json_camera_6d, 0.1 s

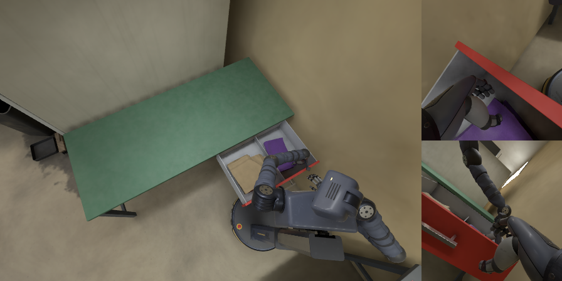R 708 298 1369, -34 -25 91, -36 -85 -37, 75, tips 15 2 124, 21 91 125, 4 92 125, -13 92 122, -27 90 109. L 683 186 1538, -35 40 85, -92 0 -38, 50, tips 15 -15 124, 21 -79 125, 4 -80 125, -12 -81 122, -27 -81 109. Base. Camera 2183, 1 -38 -92
{"right": {"position": [0.708, 0.298, 1.369], "rotation": [-0.869, 0.456, -0.194, -0.364, -0.853, -0.374], "gripper": 0.075, "thumb": [0.015, 0.002, 0.124], "index": [0.021, 0.091, 0.125], "middle": [0.004, 0.092, 0.125], "ring": [-0.013, 0.092, 0.122], "little": [-0.027, 0.090, 0.109]}, "left": {"position": [0.683, 0.186, 1.538], "rotation": [0.152, 0.915, -0.374, -0.925, -0.002, -0.381], "gripper": 0.050, "thumb": [0.015, -0.015, 0.124], "index": [0.021, -0.079, 0.125], "middle": [0.004, -0.080, 0.125], "ring": [-0.012, -0.081, 0.122], "little": [-0.027, -0.081, 0.109]}, "base": [0.000, 0.000, 0.000]}

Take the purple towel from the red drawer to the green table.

{"right": {"position": [0.707, 0.298, 1.369], "rotation": [-0.869, 0.456, -0.194, -0.364, -0.853, -0.374], "gripper": 0.075, "thumb": [0.015, 0.002, 0.124], "index": [0.021, 0.092, 0.125], "middle": [0.004, 0.092, 0.125], "ring": [-0.013, 0.092, 0.122], "little": [-0.028, 0.094, 0.107]}, "left": {"position": [0.683, 0.187, 1.539], "rotation": [0.130, 0.918, -0.376, -0.923, -0.026, -0.383], "gripper": 0.050, "thumb": [0.015, -0.014, 0.125], "index": [0.021, -0.080, 0.125], "middle": [0.004, -0.079, 0.125], "ring": [-0.012, -0.081, 0.122], "little": [-0.028, -0.082, 0.109]}, "base": [0.000, 0.000, 0.000]}
